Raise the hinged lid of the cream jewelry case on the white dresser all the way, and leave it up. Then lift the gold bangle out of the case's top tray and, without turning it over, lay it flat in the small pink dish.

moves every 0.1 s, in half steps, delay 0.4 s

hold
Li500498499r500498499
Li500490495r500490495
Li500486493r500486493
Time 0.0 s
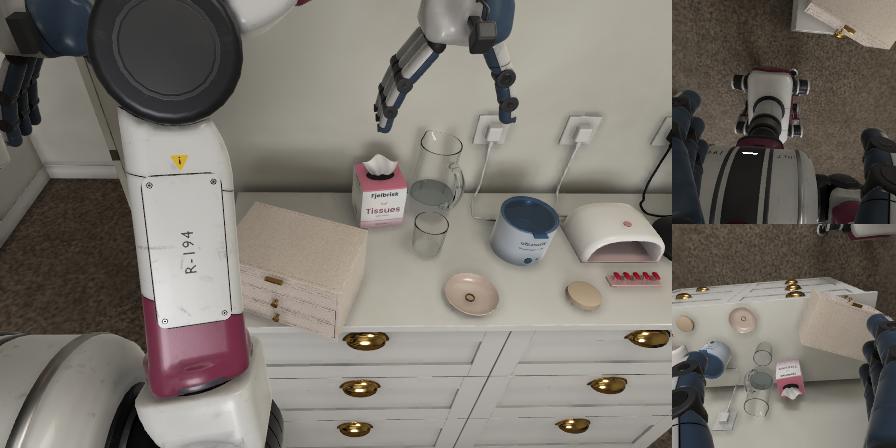C542 R535565374500600500400500497126t500425645i523574647m500574647r477574647e471534334 L432567366500600500600500503126t500576645i523426647m500426647r477426647e365536333

Li500480489r500480489
Li500485491r500485491
Li500487491r500487491
Li500491492r500491492
hold
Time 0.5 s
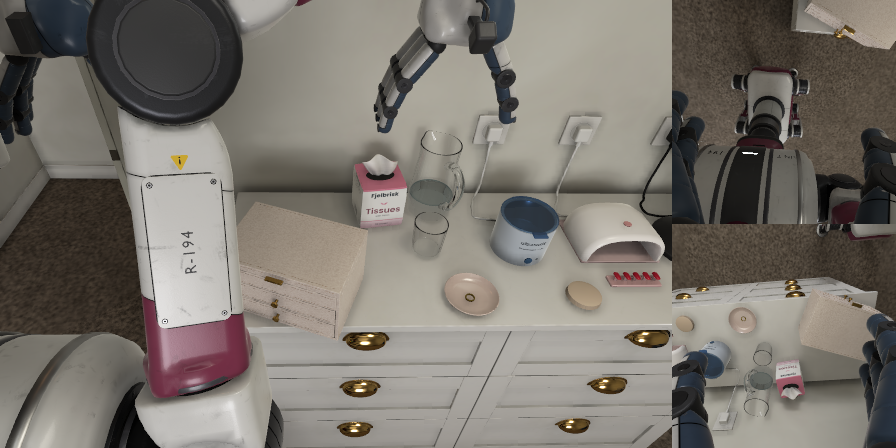C542 R535565374500600500400500497126t500425645i523574647m500574647r477574647e471534334 L432567366500600500600500503126t500576645i523416642m500426647r477416642e365536333

hold
Ri500503499r500503499
Ri500511495r500511495 Li500499500r500499500
Ri500517491r500517491 Li500500501r500500501
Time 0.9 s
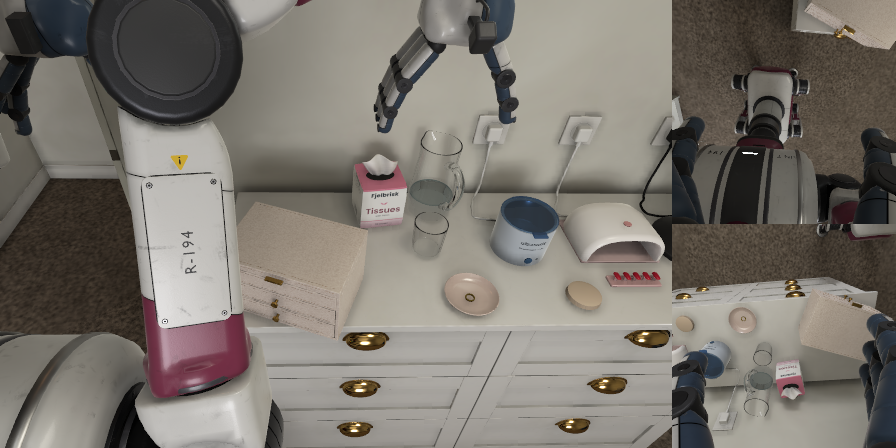C542 R535565374500600500400500497126t500425645i523574647m500574647r477574647e471534334 L432567366500600500600500503126t500576645i523400631m500426647r477400631e365536333

Ri500521487r500521487 Li500500501r500500501
Ri500517489r500517489
Ri500512492r500512492
Ri500508494r500508494 Li500499499r500499499
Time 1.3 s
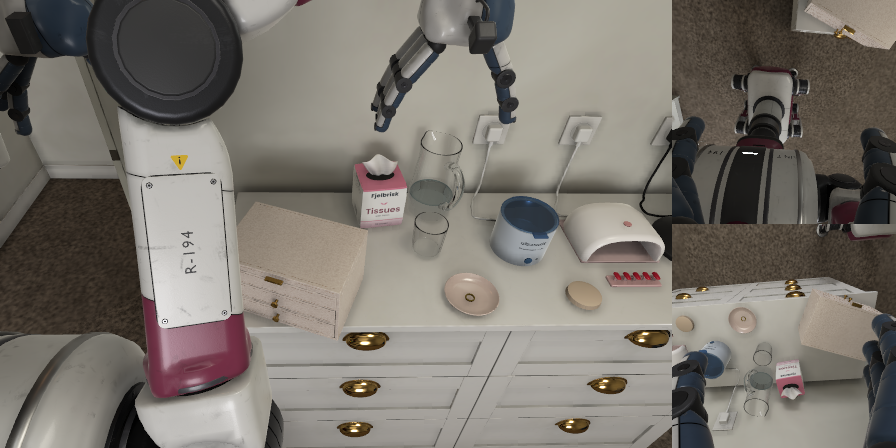C542 R535565374500600500400500497126t500425645i523580644m500574647r477580644e471534334 L432567366500600500600500503126t500576645i523397628m500426647r477397628e365536333

hold
Rt500501500m500499500 Lt500499500m500501500
Rt500509500m500491500 L499506503501504502500t500491500m500509500
Rt500512500m500488500 L500514504504510502500t500488500m500512500e495506510
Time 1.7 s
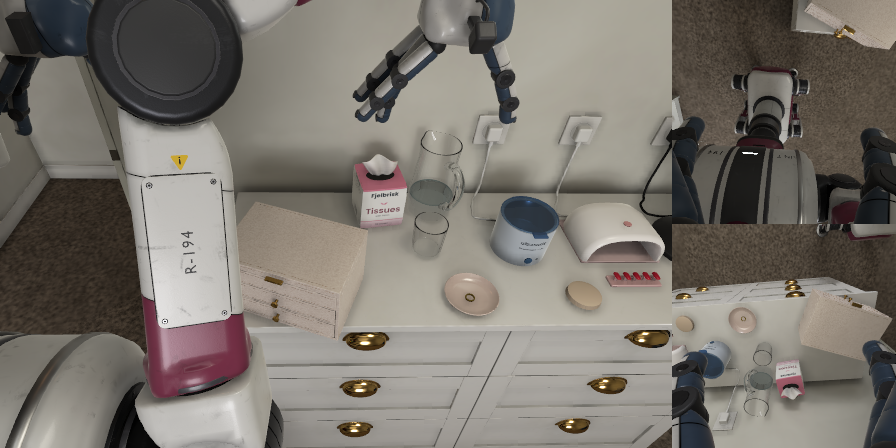C542 R535565374500600500400500497126t500424645i523599632m500574647r477599632e471534334 L432567366500600500600500503126t500576645i523399630m500426647r477399630e365536333

Rt500511500m500489500 L501526509507516503500t500489500m500511500e489512521
Rt500509499m500490499 L500536514509522504500t500491499m500511499e486514523
Rt500507499m500489499 L501542516510528505500t500493500m500511500
Rt500507500m500489500 L501546516513532506500t500494500m500511500
Rt500507500m500495500 L502546515513534506500t500494500m500505500
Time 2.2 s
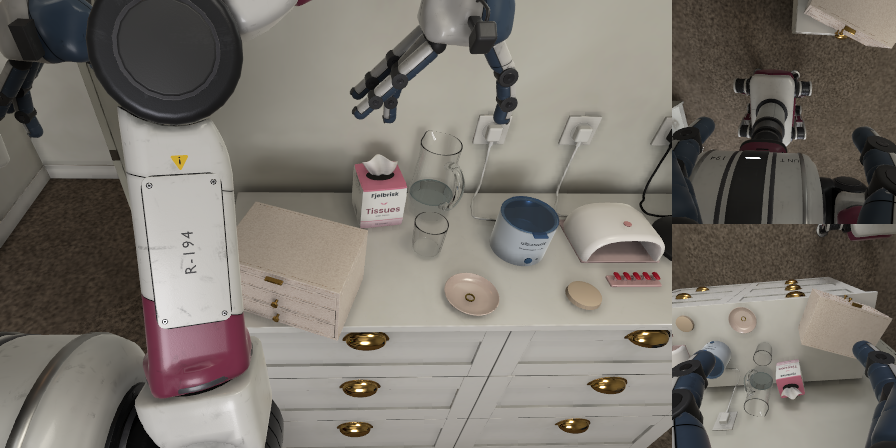C542 R535565374500600500400500497113t500433646i523603629m500563647r477603629e471534334 L433569367499600502600501498113t500566646i523399630m500436647r477399630e365536334

Rt500507500m500496500 L502546515513534506500t500493499m500505500
Rt500508500 L505546516513532506500t500492499
Rt500506501i500499501m500483500r500499501 L505546516513532506500t500499500i500499499m500509500r500499499
Rt500500499i500500499m500499500r500500499 L506546513513532506500t500487501i500502501m500528497r500502501
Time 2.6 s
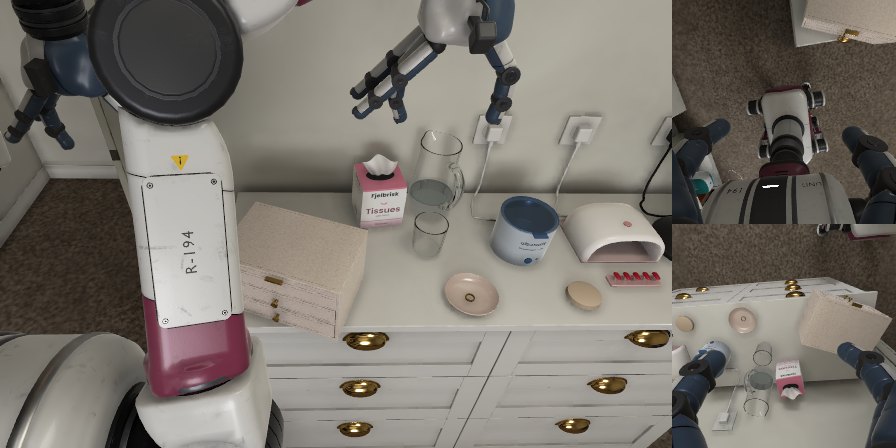C542 R535565374500600500400500497094t500441645i523603629m500552646r477603629e471534334 L433577370496599510598505480094t500559646i523399630m500447647r477399630e362539338

Rt500502500 L506544510513534506500t500498500i500499499m500499500r500499499
L507542512513534506500t500498499i500497497r500497497
Rt500502500i500504497r500504497 L509542511515532505500t500502499i500497498r500497498
Ri500504496m500501500r500504496 L511542510515532505500i500496496r500496496
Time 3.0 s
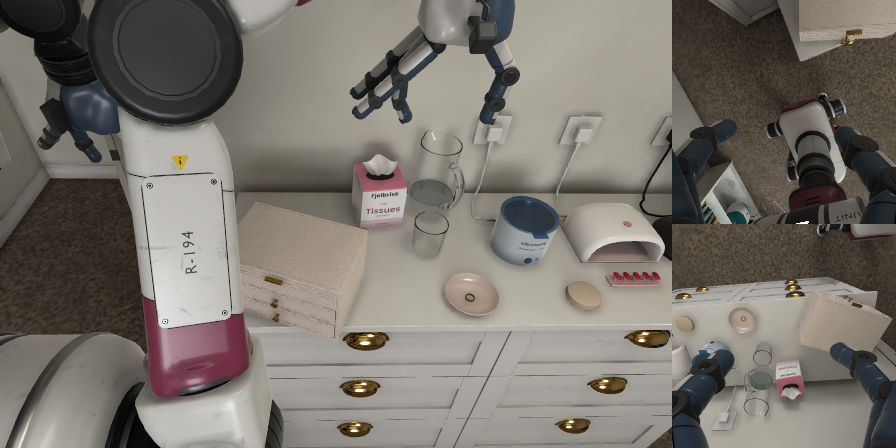C542 R535565374500600500400500497077t500449646i523602629m500543647r477602629e471534334 L434589374495598521588514455080t500553645i523399631m500455647r477399631e360541341

L512542509514534508500
Ri500501499r500501499 L515546509513534506500i500498498r500498498
L521554511513532506500
L525560510513532506500
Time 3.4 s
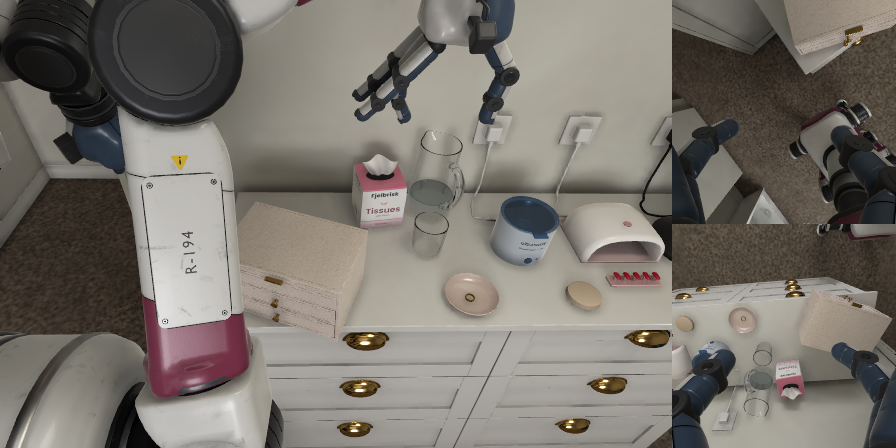C542 R535565374500600500400500497081t500449645i523601631m500548646r477601631e471534334 L435598376498595532574523437079t500549645i523400632m500453647r477400632e358543344

L529564508513532506500
L533562508513534506500
L537558503513534506500
L540554501513532506500
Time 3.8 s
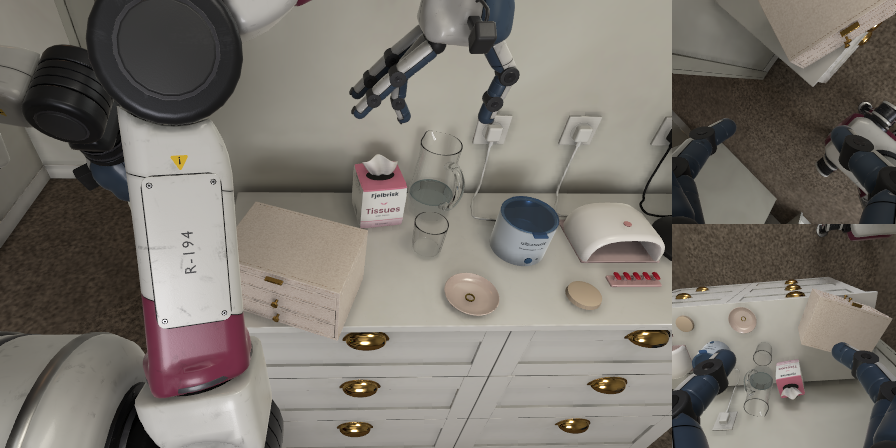C542 R535565374500600500400500497081t500450645i523603629m500548647r477603629e471534334 L439609379502591542555534424080t500549645i523397629m500452647r477397629e359546347

L544554499513532506500
L547552499515534505500
L547552496513534506500
L547550496512534504500
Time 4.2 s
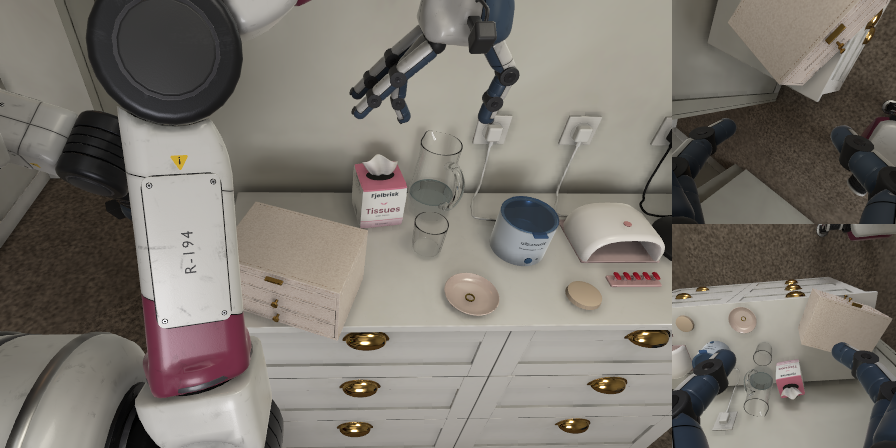C542 R535565374500600500400500497081t500450645i523603629m500548647r477603629e471534334 L447621380509587549533544416080t500549645i523397629m500452647r477398629e364550351

L547550496512534504500
L546550498513534506500
L545550500515532505500
L541550505515532505500
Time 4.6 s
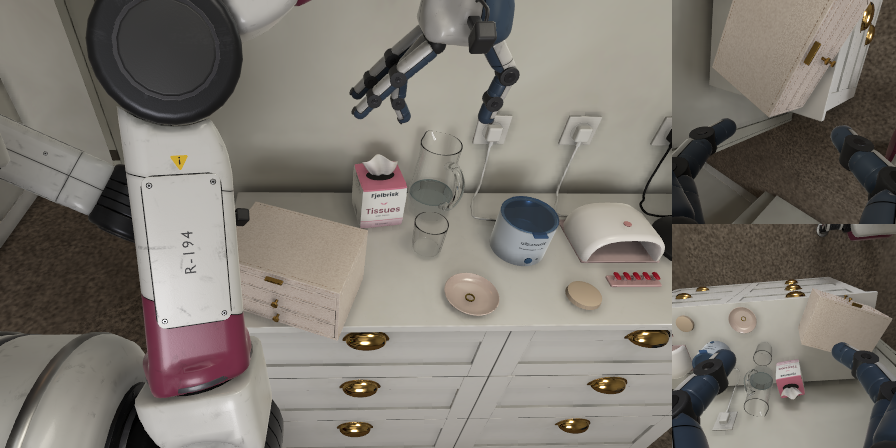C542 R535565374500600500400500497081t500450645i523603629m500548647r477603629e471534334 L457633380517582554509553416080t500549645i523398629m500452647r477398629e372554354

L536550508513534506500
L532548513513534506500e513544525
L527548514512534504500e500560538
L522544517512530504500e491564539
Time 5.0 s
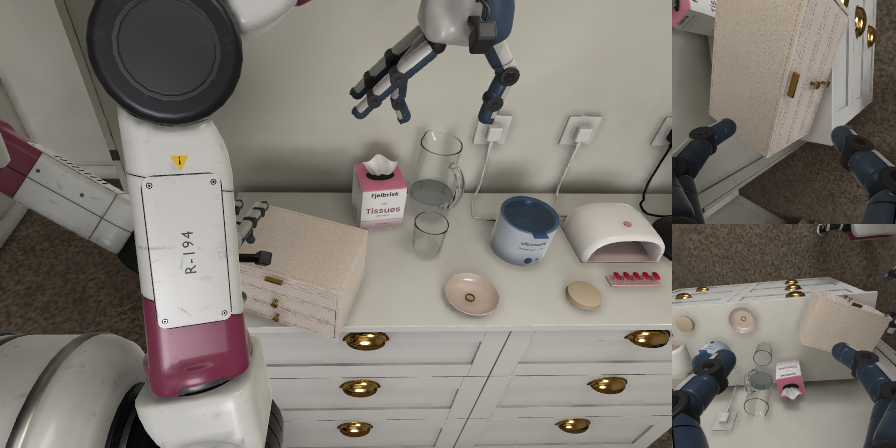C542 R535565374500600500400500497081t500450645i523603629m500548647r477603629e471534334 L467643380527578556487561422080t500549645i523398629m500452647r477398629e381559355

L518538517512526504500e493554530
L513530513509520504500e497536518
L509524511506516501500e496524512
L505512508503510501500e494516509
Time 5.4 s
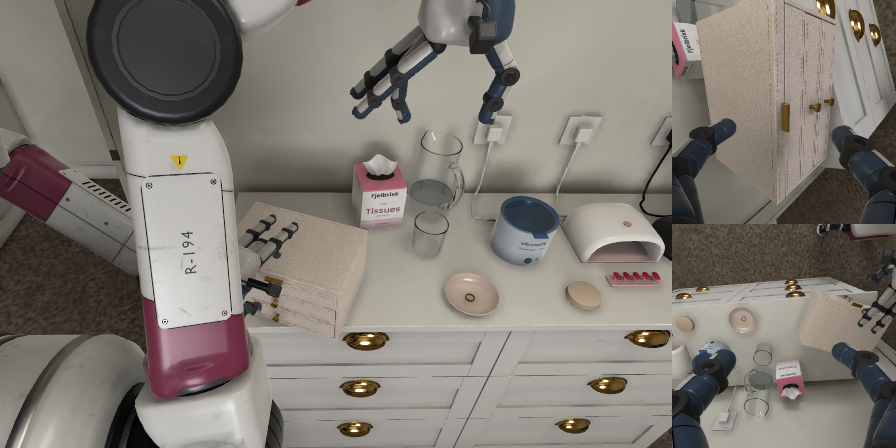C542 R535565374500600500400500497081t500450645i523603629m500548647r477603629e471534334 L474654382538574555465567434080t500549645i523398629m500452647r477398629e385568360

Le494510506
hold
L500502500
hold
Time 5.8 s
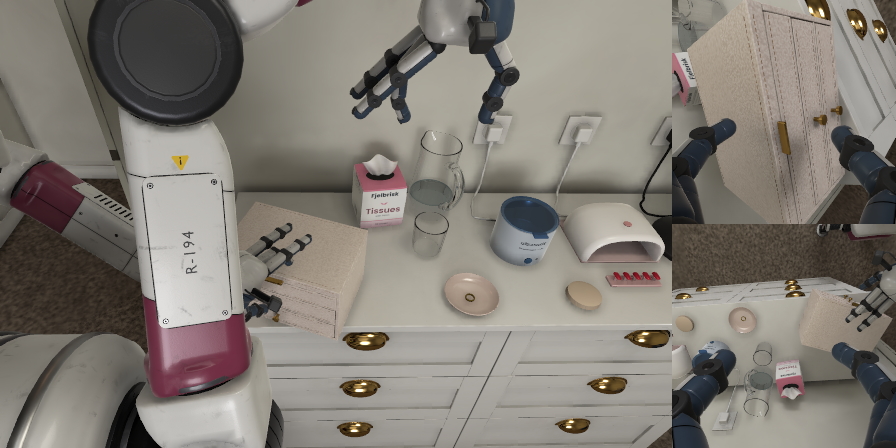C542 R535565374500600500400500497081t500450645i523603629m500548647r477603629e471534334 L477659385543572554456569443080t500549645i523398629m500452647r477398629e384577365

L501502506
L503504517
L505510527
L507512534
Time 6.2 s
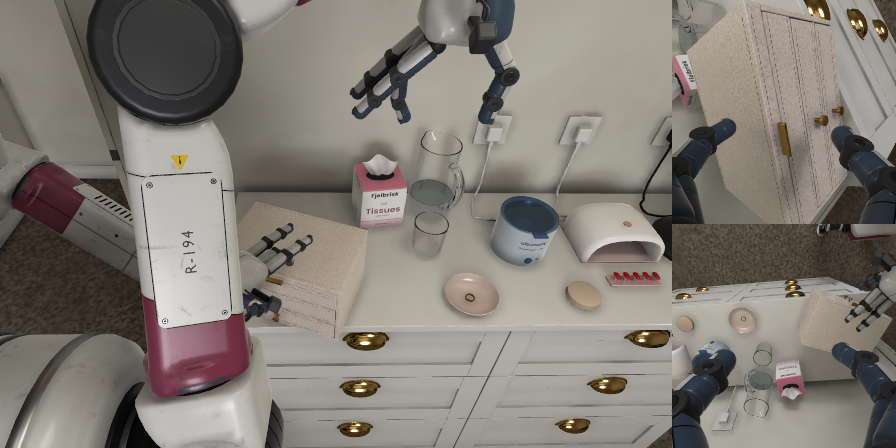C542 R535565374500600500400500497081t500450645i523603629m500548647r477603629e471534334 L477660385544572554455569444080t500549645i523398629m500452647r477398629e383579365

L509508537
L512502538e500520507
L510498531e493526511
L507492522e490522511
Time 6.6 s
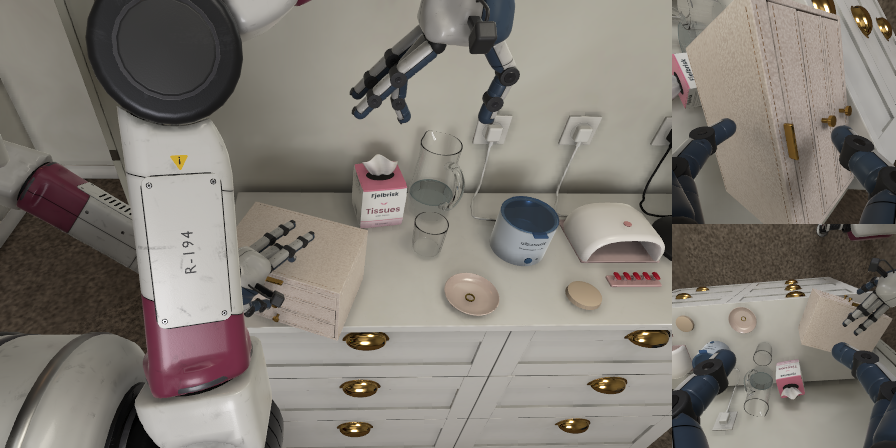C542 R535565374500600500400500497081t500450645i523603629m500548647r477603629e471534334 L478661390544572554455569444080t500549645i523398629m500452647r477398629e384580366

L503482512e493506504
L500472504
L502460503
L504450510
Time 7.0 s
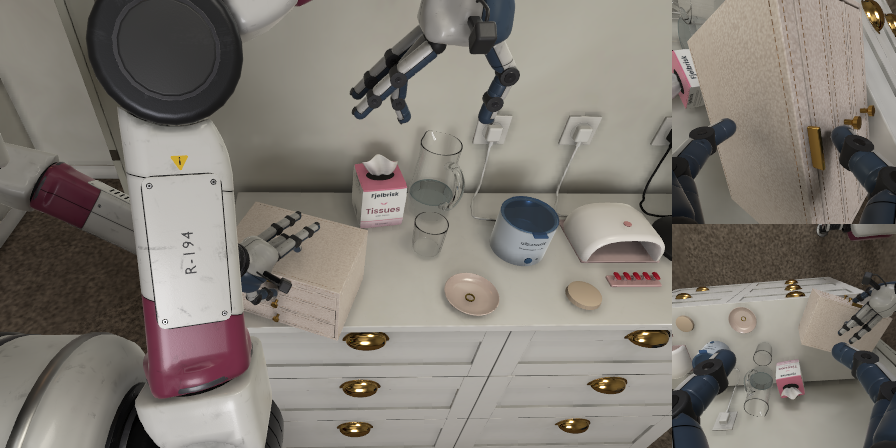C542 R535565374500600500400500497081t500450645i523603629m500548647r477603629e471534334 L480662396544572554454569444080t500549645i523398629m500452647r477398629e384584367

L505438520505502497500
L508426528509504492500t500498500
L511418536513506490500
L511414545516508488500t500497501e477480498
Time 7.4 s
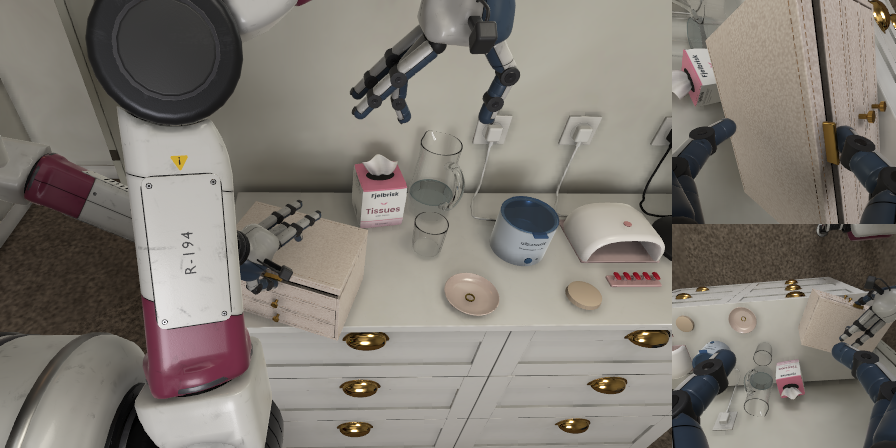C542 R535565374500600500400500497081t500450645i523603629m500548647r477603629e471534334 L481655398544572554455569444081t500551645i523398629m500452647r477398629e382582367

L513416555517508485500t500497501e477488500
L512418561517508485500t500497501e475492501
L509422567517508485500t500497500
L507432576517508485500t500497500
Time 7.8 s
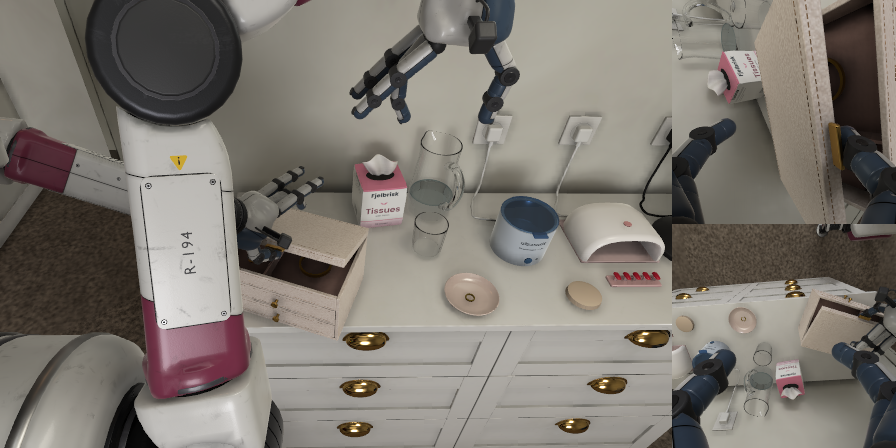C542 R535565373500600500400500497081t500450645i523603629m500548647r477603629e471534334 L482639404550566557457575450082t500551645i523398629m500452647r477398629e379576365

L507444583515508483500
L506458586515508483500
L507472583514508484500
L508484577513506487500
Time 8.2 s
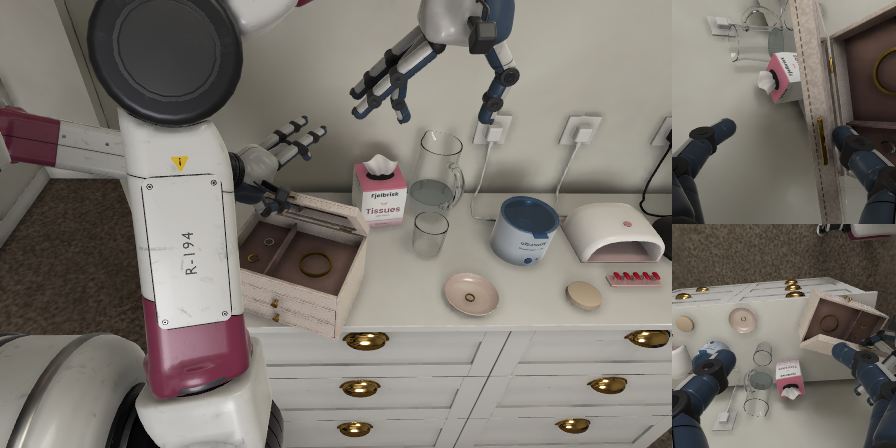C542 R535565374500600500400500497081t500450645i523603629m500548647r477603629e471535334 L485622417559553561463585462080t500550645i523398629m500452647r477398629e375574366

L510492565511506488500e515542512
L509500549508504490500
L508504535506502494500t500501500
L506504525
